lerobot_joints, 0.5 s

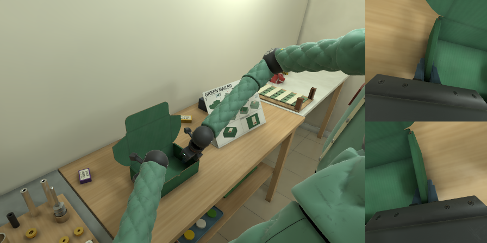R joints 66 43 -110 111 29 -67 102, 670 -175 22, 44 -9 -89, -20 -98 0, 9. L joints 36 33 -67 104 23 -72 54, 724 64 32, 46 -9 -88, -20 -98 0, 10. Torso joints 875. Base. Camera 211 551 770, 47 -71 -53, -83 -56 2
{"right_j1.pos": 66.1, "right_j2.pos": 42.8, "right_j3.pos": -109.6, "right_j4.pos": 110.5, "right_j5.pos": 28.8, "right_j6.pos": -67.4, "right_j7.pos": 101.8, "right_grip.pos": 9, "left_j1.pos": 35.9, "left_j2.pos": 33.1, "left_j3.pos": -66.7, "left_j4.pos": 103.8, "left_j5.pos": 23.0, "left_j6.pos": -71.9, "left_j7.pos": 53.7, "left_grip.pos": 9, "t1.pos": 874.7, "forward.pos": 0.0, "left.pos": 0.0, "turn_left.pos": 0.0}

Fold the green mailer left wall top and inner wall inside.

{"right_j1.pos": 65.9, "right_j2.pos": 42.7, "right_j3.pos": -109.7, "right_j4.pos": 110.5, "right_j5.pos": 27.1, "right_j6.pos": -67.8, "right_j7.pos": 102.5, "right_grip.pos": 7, "left_j1.pos": 34.9, "left_j2.pos": 32.6, "left_j3.pos": -67.0, "left_j4.pos": 101.3, "left_j5.pos": 22.2, "left_j6.pos": -69.4, "left_j7.pos": 53.2, "left_grip.pos": 7, "t1.pos": 873.6, "forward.pos": -0.1, "left.pos": -0.1, "turn_left.pos": 0.0}
